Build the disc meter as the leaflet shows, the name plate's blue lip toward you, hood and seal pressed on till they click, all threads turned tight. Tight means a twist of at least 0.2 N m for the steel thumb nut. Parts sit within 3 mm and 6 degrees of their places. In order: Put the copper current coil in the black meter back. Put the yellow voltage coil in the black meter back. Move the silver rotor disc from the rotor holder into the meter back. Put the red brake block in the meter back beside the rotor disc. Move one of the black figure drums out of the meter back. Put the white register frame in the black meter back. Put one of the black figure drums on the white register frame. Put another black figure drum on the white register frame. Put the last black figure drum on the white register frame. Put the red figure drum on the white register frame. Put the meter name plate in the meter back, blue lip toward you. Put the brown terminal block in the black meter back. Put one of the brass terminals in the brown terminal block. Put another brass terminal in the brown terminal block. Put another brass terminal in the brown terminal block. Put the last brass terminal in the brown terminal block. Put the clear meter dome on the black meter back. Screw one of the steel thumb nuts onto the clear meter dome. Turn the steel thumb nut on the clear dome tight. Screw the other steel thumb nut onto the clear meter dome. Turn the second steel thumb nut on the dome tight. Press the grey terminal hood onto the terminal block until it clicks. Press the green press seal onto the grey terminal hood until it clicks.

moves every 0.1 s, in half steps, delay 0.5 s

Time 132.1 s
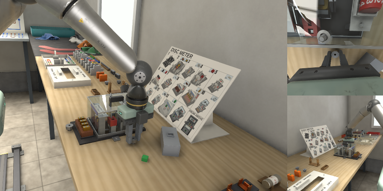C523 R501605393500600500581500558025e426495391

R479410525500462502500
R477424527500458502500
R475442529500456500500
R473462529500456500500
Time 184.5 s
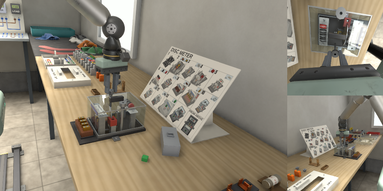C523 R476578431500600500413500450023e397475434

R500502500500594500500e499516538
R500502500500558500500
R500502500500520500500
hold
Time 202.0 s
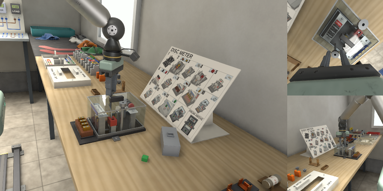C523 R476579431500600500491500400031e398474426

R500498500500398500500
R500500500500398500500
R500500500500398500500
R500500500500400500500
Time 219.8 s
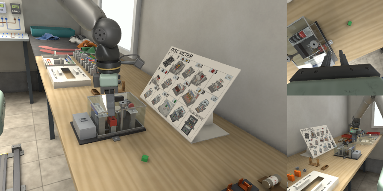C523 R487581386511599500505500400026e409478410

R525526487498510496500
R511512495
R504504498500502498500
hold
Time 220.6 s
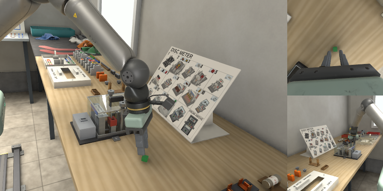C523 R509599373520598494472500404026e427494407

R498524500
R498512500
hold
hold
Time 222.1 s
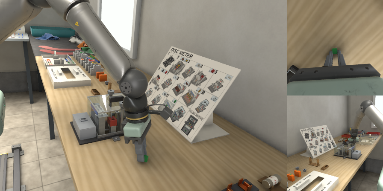C523 R509606373520598494472500404015e430496407

R433448532520526548500
R432448536524526550500
R432448536528526549500
R432446538532528549500
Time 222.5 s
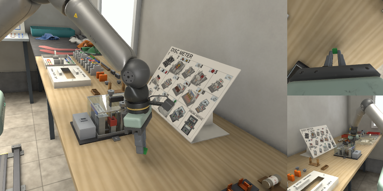C523 R504596376507600498466500406015e427493408

R434446538534528546500
R434452540536526546500
R435464542539528544500
R435480544541530543500e507512475
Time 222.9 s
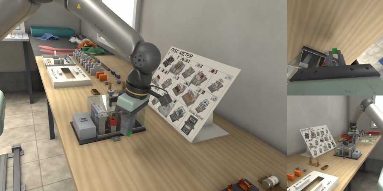C523 R491586383477596513450500414015e428494407

R435492544545530543500e509514473
R440504541547528539500e502510449
R446508537546526533500e494508430
R457518529537522524500e494512434
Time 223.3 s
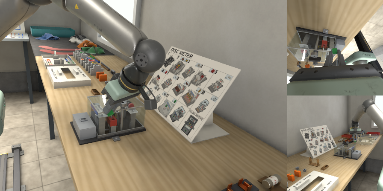C523 R474574392451573547431500428015e428495401

R468532522526516517500e501520443
R483550512515510510500e508532447
R494562503506504503500e515538460
R498554500e516532480
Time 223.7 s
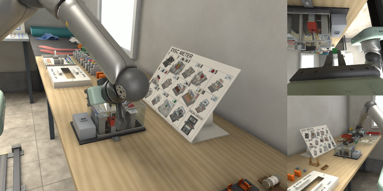C523 R462573401447541574419500442015e429497391

R500536502
R500518500
hold
hold
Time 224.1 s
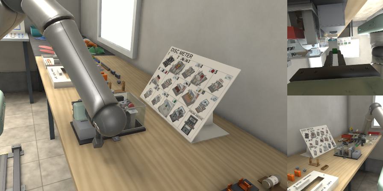C523 R457582405452521585413500451015e430504380

hold
R500502500
R500504500
R500508500
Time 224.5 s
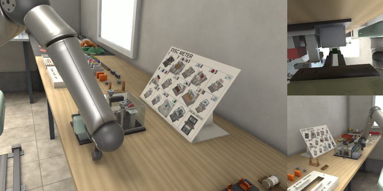C523 R457588405452521585413500451015e432507379

R500510500
R500510502
R500510502
R500508500
hold
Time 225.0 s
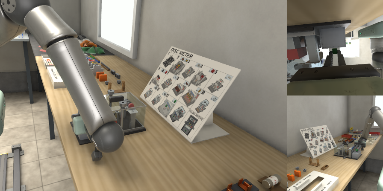C523 R457589405452521585413500451015e432507378

hold
R500508500
R500510500
R500514500
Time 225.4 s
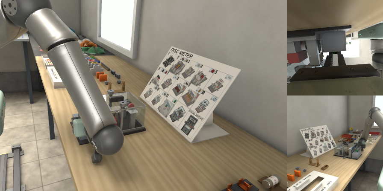C523 R457591405452520585413500451015e433509378

R500516502
hold
hold
R498520502
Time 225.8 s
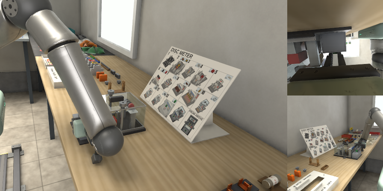C523 R457591405452519585413500451015e433509378

R498522502
R498524502
hold
R498524502
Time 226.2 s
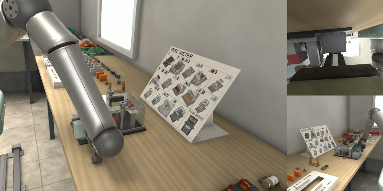C523 R457591405451519585413500451015e434510378

hold
hold
R500512502496500498500
R500502500498500500510
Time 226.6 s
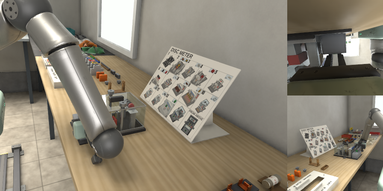C523 R457591405451518586413501451015e434510377

R500500500498500498507
R500500500498500498500
hold
R500496500
R500478500
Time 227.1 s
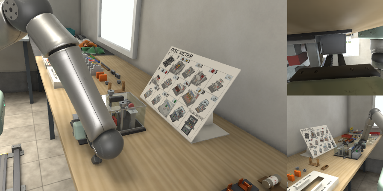C523 R457592405451517586413500450020e434511377

R500456500
R500434500e469458496
R500424500498500498538e459448491
R502432500489500493500e458444505
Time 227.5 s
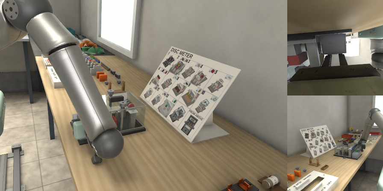C523 R457591405451518585413500450022e434510378

R504448502478500488500
R506458501468500482500
R508462499457500477500
R510464499455500475500
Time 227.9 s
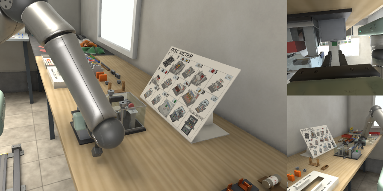C523 R457578405452520585413501451039e427501377

R510466497457500475500
R507470495463500478500
R508474497470500483500
R506482497478500488500
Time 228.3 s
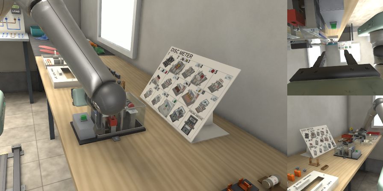C523 R458568405455541579413500451060e416486385

R504490498487500493500
R502496500494500497500
hold
hold
